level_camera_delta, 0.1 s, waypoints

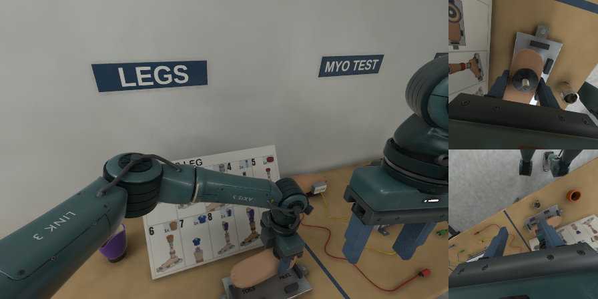R 206 251 185, 0 100 -1, -100 0 -7, 63. L 131 500 341, -2 100 1, 33 2 -94, 53. Base. Camera 569, 0 47 88, 100 0 0

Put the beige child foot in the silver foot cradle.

R500500500 L509506482500499500490 B500500500
